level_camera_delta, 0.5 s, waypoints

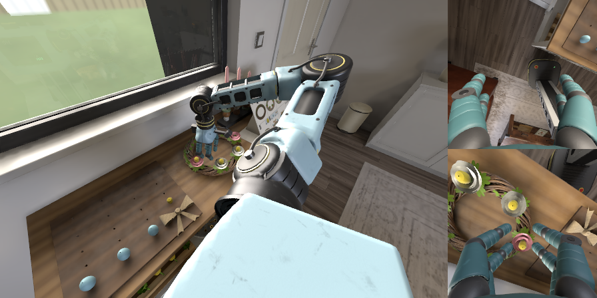R -59 441 420, 1 100 1, -28 1 -96, 32, tips 18 -24 131, 19 24 131, -19 24 132, -19 -24 131. L -390 299 -248, 0 100 0, 39 0 92, 112, tips 19 66 131, 19 -66 131, -19 -66 131, -19 66 131. Base. Head -67 45. Camera 582, 0 71 70, 100 0 0

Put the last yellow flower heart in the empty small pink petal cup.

R333565362499506501501t500500500i500500500m500500500r500500500 L500500500500500500500 B500500500
